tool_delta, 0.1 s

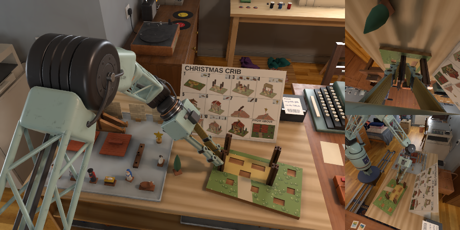R 149 808 659, 66 71 -26, 36 1 93, 21. Base. Camera 888, -1 67 74, 100 2 0

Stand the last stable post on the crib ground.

R501500501500501500512 B500500500
